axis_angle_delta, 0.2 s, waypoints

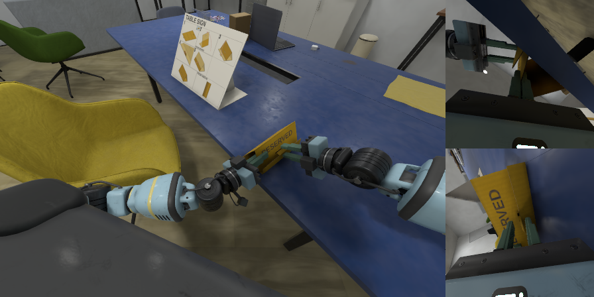R 599 -50 42, 43 73 -53, -28 -46 -85, 24. L 549 18 48, 86 -51 1, 46 76 -46, 1. Base. Camera 213 27 463, 59 22 -77, 36 -93 0

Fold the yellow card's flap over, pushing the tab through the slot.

right position: 0.2 0.5 -0.2; rotation: 0.91 -0.41 0.00 2.4; gripper: 2.4
left position: -0.2 -0.1 -0.6; rotation: 0.10 0.45 -0.89 0.6; gripper: 0.0
base: 0.0 0.0 0.0
